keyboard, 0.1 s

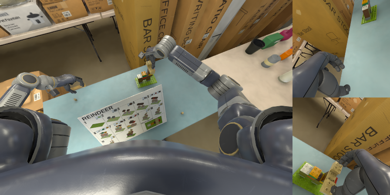R 29 529 480, -1 100 0, -34 0 94, 61, tips 15 8 124, 24 85 126, 6 84 125, -10 40 66, -21 39 59. L -433 588 325, 1 100 -1, -52 0 -85, 44, tips 15 -17 124, 23 -76 126, 6 -76 125, -10 -41 66, -22 -39 60. Base. Head 0 66. Camera 1507, 0 91 41, 100 0 0

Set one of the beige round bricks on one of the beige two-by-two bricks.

R> x1 L> a19 f10 s5 e3
